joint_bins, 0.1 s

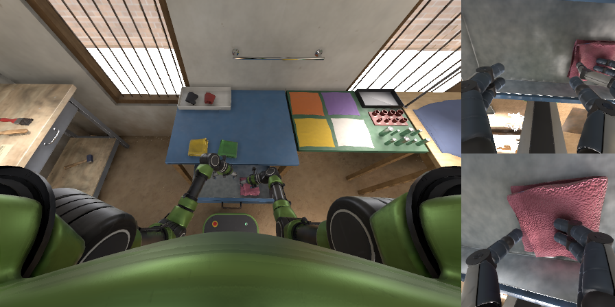R joints 3 -4 65 58 -76 64, 372 -110 688, 0 26 -97, -1 -97 -26, 46, tips 0 -32 146, 12 31 146, -12 31 147. L joints -21 -7 96 37 -78 104, 390 36 816, 0 3 -100, -5 -100 -3, 97, tips 0 57 146, 12 -56 147, -12 -57 147. Torso joints 719. Base. Head 0 63. Camera 95 0 1705, 45 0 -89, 0 -100 0

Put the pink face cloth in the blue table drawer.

128 128 126 128 129 127 93 128 128 128 128 128 128 128 128 128 129 132 127 128 124 128 183 128 128 128 128 128 128 128 128 128 128 128 128 128 128 128
